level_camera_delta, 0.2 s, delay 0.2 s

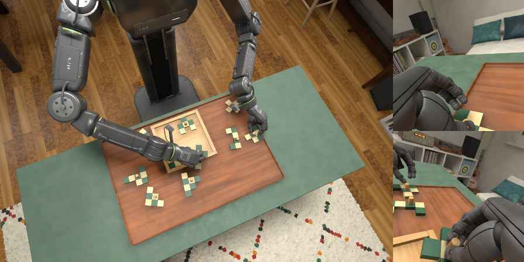R 30 921 235, 34 90 28, 88 -20 -44, 6, tips 13 28 105, 20 46 105, 5 47 105, -8 35 51, -18 34 46. L 270 950 339, -2 87 -50, -91 19 38, 23, tips 13 -22 104, 20 -57 106, 5 -57 106, -8 -33 56, -18 -33 50. Base. Camera 1008, 3 94 33, 100 -3 0

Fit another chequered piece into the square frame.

R443504534498457501494t500504499i500497499m500498499r500500501l500500500 L500500500t500500500i500500500m500500500r500500500l499500499 B500500500
